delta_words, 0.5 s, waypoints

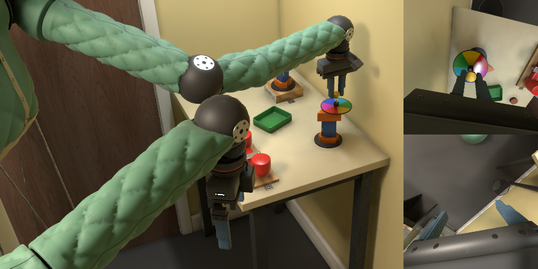R -21 686 708, 0 100 0, 24 0 97, 110. L 318 902 1441, 1 100 0, -96 1 -29, 22. Base. Camera 1072, -6 57 82, 99 11 0

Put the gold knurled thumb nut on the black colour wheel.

R right 0 tipaway 0 L right 2 down 3 near 2 tipleft 1 close 22 B500500500
